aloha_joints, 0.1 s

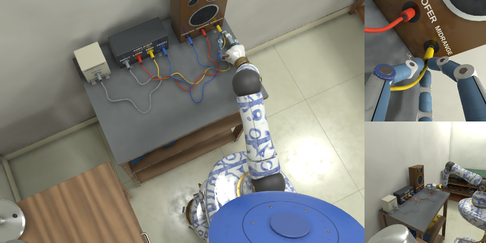R joints 5 61 -20 104 -22 -69 82, 712 -137 47, 98 7 -20, 16 -86 49, 8, tips 0 -11 147, 10 6 147, -11 7 147. Torso joints 551. Base. Camera -1 332 1570, 27 -11 -96, -36 -93 0
[0.081, 1.071, -0.346, 1.821, -0.393, -1.213, 1.439, 0.06, 0.000, -0.011, 0.147, 0.010, 0.006, 0.147, -0.011, 0.007, 0.147, 0.551, 0.000, 0.000, 0.000]

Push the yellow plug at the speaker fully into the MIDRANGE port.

[0.081, 1.071, -0.346, 1.821, -0.393, -1.213, 1.439, 0.00, 0.000, -0.005, 0.147, 0.004, 0.003, 0.147, -0.006, 0.004, 0.147, 0.551, 0.000, 0.000, 0.000]
